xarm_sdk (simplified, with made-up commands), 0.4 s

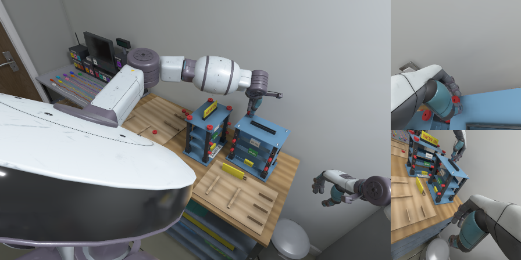R 732 -244 196, 1 0 -100, 67 74 1, 31, tips 22 32 153, 33 84 154, 9 83 154. L 879 204 265, 0 0 -100, -85 -52 0, 17, tips 23 -38 153, 33 -72 154, 9 -79 154. Base. Camera 68 -180 890, 54 51 -67, 72 -69 5
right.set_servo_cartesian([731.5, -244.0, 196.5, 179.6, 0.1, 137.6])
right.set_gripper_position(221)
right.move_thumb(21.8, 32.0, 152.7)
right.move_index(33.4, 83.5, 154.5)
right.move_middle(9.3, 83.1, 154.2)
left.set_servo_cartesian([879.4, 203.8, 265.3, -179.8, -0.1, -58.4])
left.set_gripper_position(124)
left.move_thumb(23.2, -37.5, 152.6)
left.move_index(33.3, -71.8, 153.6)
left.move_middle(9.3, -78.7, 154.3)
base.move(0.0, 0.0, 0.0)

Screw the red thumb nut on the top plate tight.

right.set_servo_cartesian([732.0, -244.0, 196.6, 179.6, 0.1, 137.6])
right.set_gripper_position(219)
right.move_thumb(21.7, 32.2, 152.6)
right.move_index(33.4, 83.4, 154.5)
left.set_servo_cartesian([879.1, 203.9, 264.3, -179.5, -0.4, -99.0])
left.set_gripper_position(11)
left.move_thumb(21.8, -48.6, 149.8)
left.move_index(32.3, -67.5, 152.9)
left.move_middle(8.2, -70.6, 151.3)
base.move(0.0, 0.1, 0.0)
